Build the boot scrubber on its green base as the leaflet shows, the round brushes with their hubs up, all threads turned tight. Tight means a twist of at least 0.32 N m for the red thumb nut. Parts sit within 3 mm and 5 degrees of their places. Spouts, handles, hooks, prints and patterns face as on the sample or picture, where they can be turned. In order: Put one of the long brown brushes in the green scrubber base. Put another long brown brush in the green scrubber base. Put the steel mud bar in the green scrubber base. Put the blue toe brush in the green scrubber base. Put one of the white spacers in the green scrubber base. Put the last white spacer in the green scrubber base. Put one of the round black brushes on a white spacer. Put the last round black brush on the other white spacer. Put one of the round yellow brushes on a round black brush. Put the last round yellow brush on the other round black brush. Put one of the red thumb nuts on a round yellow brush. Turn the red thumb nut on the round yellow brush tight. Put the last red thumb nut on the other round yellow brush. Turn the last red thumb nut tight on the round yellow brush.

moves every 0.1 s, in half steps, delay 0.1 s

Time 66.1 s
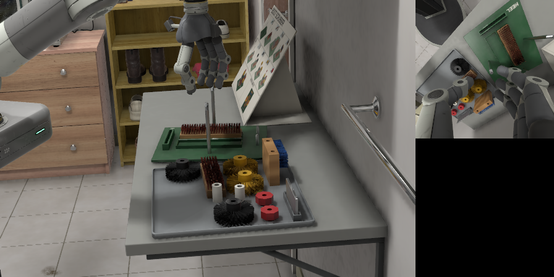C522 R489634666500600499563501578047t500464676i530534678m500534678r470534678e439561582

R503506462500464500500
R504508460499464502500e490504474
R506510457499464502500e490508472
R507510455500464500500e485504469
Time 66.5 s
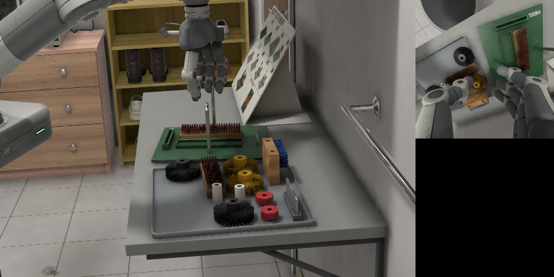C522 R490635658500600499538500592047t500464676i530534678m500534678r470534678e436561576

R506510452498464499500e483502469
R504512451498464499500
R505512454499462502500
R505512454499464502500
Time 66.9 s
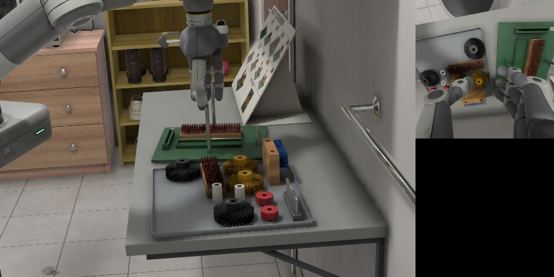C522 R491638648501600499511501599047t500464676i530534678m500534678r470534678e433562568

R506514457500464500500
R504514460500464500500e487508475
R503514462500464500500e490510478
R504514465500464500500e489506480
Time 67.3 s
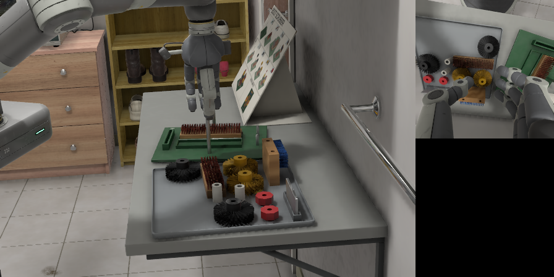C522 R493641638500600499482501598047t500464676i530534678m500534678r470534678e430563563

R504516465498464499500e490506483
R503516469498464499500
R504516471499464502500
R503516473499464502500
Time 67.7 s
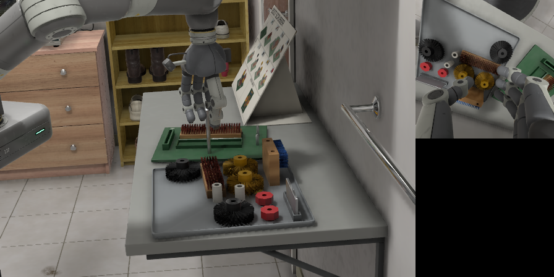C522 R493644630501600499455501589047t500464676i530534678m500534678r470534678e427565558

R503516473500462500500
R502516475500462500500e494510484
R501518477500464500500e496512485
R502520481500464500500e496510489
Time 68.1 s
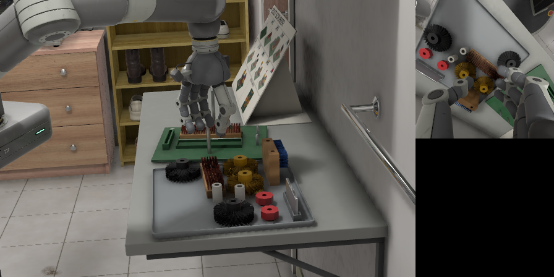C522 R494648624500600499431501573047t500464676i530534678m500534678r470534678e425566555

R503518484500464500500e497508492
R502518486500464500500e499508493
R502520486500464500500e499508493
R501520487500464500500e501508494
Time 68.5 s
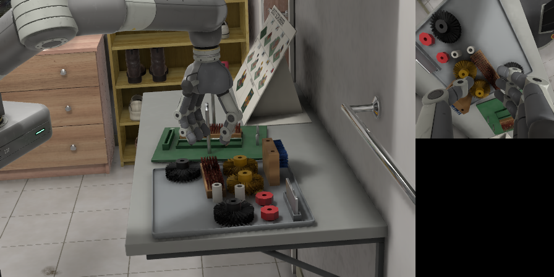C522 R495652621500600499414500550047t500464676i530534678m500534678r470534678e425568553

R500520491500464500500e501508494
R501520494500464500500e502510496
R501520494498464499500e503510497
R500518496498468499500
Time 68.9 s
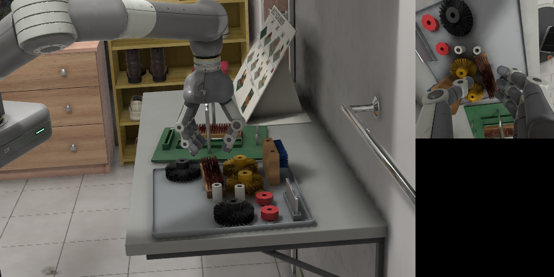C522 R495657618500600500403500524047t500464676i530534678m500534678r470534678e425570552

R501516498500474500500
R500514500500482500500
R499510502500488500500
R497506501
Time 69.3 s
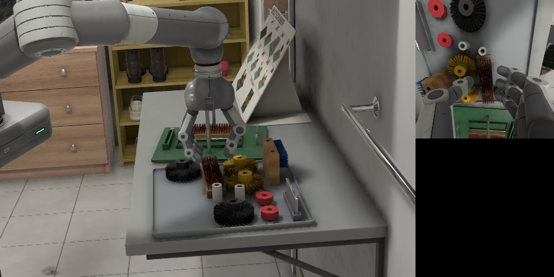C522 R495661618500600499400500504047t500464676i530534678m500534678r470534678e425571551

hold
hold
hold
R500506500501500503500
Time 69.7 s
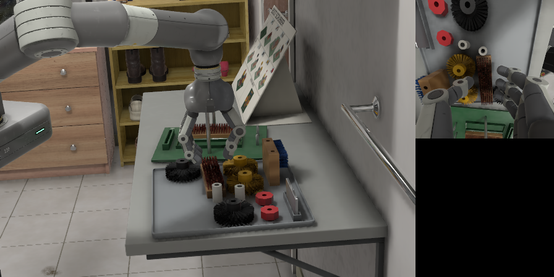C522 R495662618500600499400500501047t500464676i530534678m500534678r470534678e425572551

R499516502
R498532505502502505500
R497540507501502507500e518530504
R498538504499502506500
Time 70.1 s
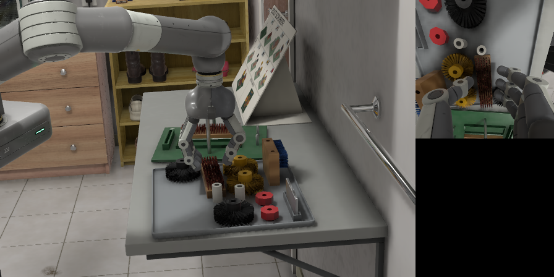C522 R494667619497600500400497502047t500464676i530534678m500534678r470534678e427574551

R497530501
R491516500
R487506499
R487502499
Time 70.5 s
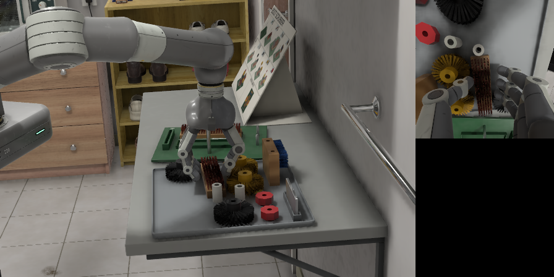C522 R493672619495600500400495503047t500464676i530534678m500534678r470534678e429578552

R487500499
R490504498
R494508499502500501500
R496512498
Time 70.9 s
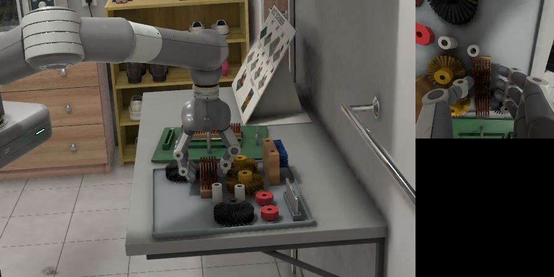C522 R491673619495600500400495503047t500464676i530534678m500534678r470534678e428577551

R498512499
R500508500
hold
hold
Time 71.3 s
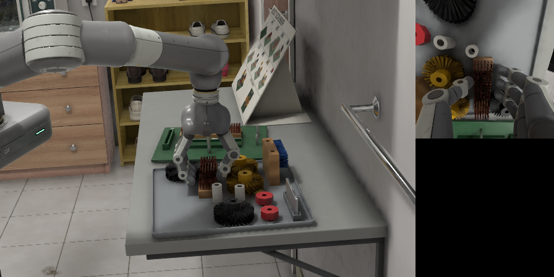C522 R491675619495600501400495503047t500464676i530534678m500534678r470534678e428579550

hold
R501500498t500509500i500492500m500491500r500492500
R504500495t500503500i500499500m500498500r500499500
Rt500513497i500494499m500493499r500494499
R501498498t500523492i500488497m500488497r500488497
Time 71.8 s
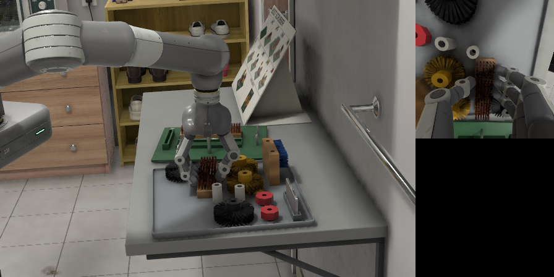C522 R491675618495600501400495503039t500468676i530530678m500530678r470531678e428579550

R500488500t500530488i500483495m500483495r500483495
R500478500m500483495e495492498
R500464500t500527489i500483496m500483495r500484496e494486499
R500452500e490476502
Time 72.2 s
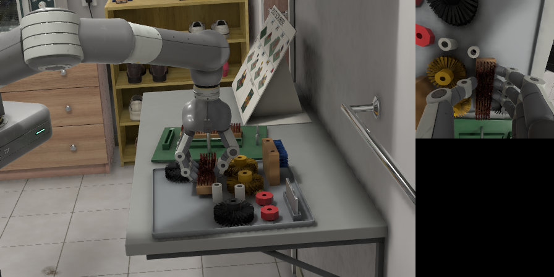C522 R491672618495600500400495503032t500473675i530528677m500528678r470528677e428578550

R499442502500506500500e486470503
R499434502500512500500i500484495e483468504
R496420505503522499500e479462504
R491410511503530499500e477460503
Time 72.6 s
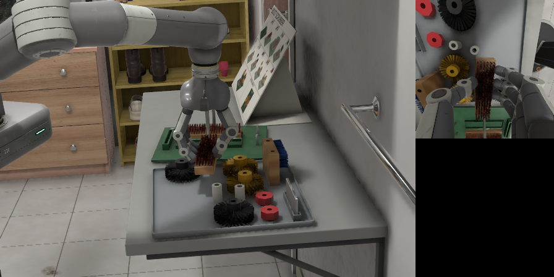C522 R491658618495600501401495509032t500472675i530528678m500528678r470528678e425572551

R484410521503532499500e478460506
R479418532503534499500e481462509
R473434543504536500500e485470509
R467448551504536500500e492478509
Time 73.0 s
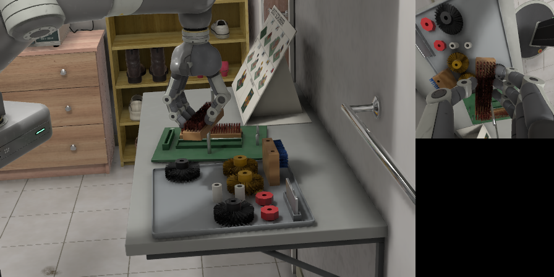C522 R487639624497600504406496535032t500472675i530528678m500528678r470528678e419563552

R459466563504536502500e500486511
R454478576504534502500e509492515
R458486586504534502500e518496523
R466488592506536501500e529496534
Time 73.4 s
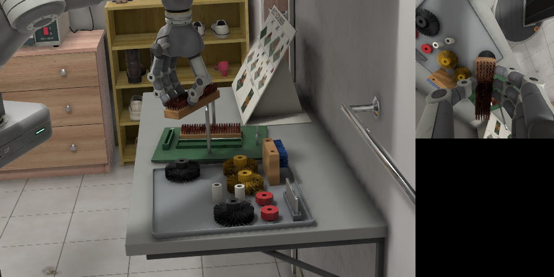C522 R478632639499600507419495559032t500472675i530528678m500528678r470528678e419559554

R481488599506536501500e538498543
R495488601505536502500e544500554
R512488597505534502500e547502562
R522492590505534502500
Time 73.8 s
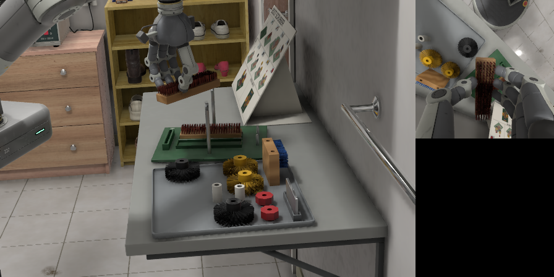C522 R475630661500599511439492578032t500472675i530528678m500528678r470528678e427558565

R523502578506534501500
R522514564506536501500
R521532553508536501500e533528530
R518550543507536503500e533538519
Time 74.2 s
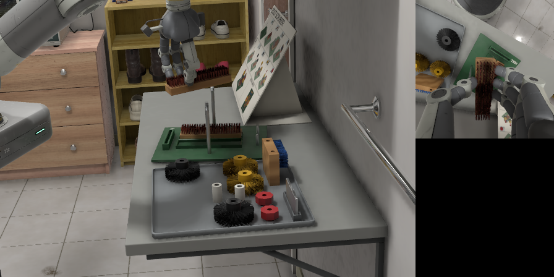C522 R479631678502599514462488592032t500472675i530528678m500528678r470528678e436558578

R516568533507534503500e532542512
R514580528508534501500e528546506
R507590518508532501500e526550500
R505592509505528502500e523550497
